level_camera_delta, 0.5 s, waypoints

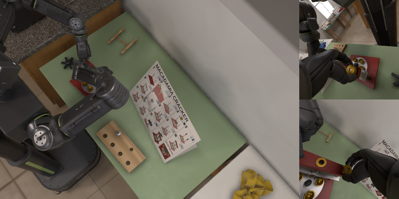R -166 1382 592, -1 100 0, 87 1 49, 26, tips 11 20 104, 20 59 105, 4 58 105, -8 35 48, -19 34 44. L -272 1382 689, 0 100 1, -16 -1 99, 26, tips 13 -20 104, 20 -58 105, 5 -59 106, -8 -36 47, -18 -35 43. Base. Camera 1550, 4 94 33, 100 -4 0

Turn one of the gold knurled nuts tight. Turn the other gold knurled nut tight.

R501499499500386500504t501499500i500502500m500503500r500500500l500500500 L501500499500387500504t500502500i499497500m500498499r500500500l501501501 B500500500
